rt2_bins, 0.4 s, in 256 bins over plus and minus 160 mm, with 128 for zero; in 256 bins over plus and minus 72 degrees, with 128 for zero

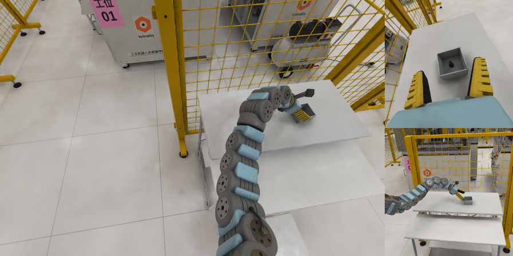R 642 -565 812, 3 -81 -59, -100 -4 0, 92. Camera 284 -11 1428, 47 -8 -88, -16 -99 0

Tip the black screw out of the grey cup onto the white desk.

0 124 119 102 128 128 129 0
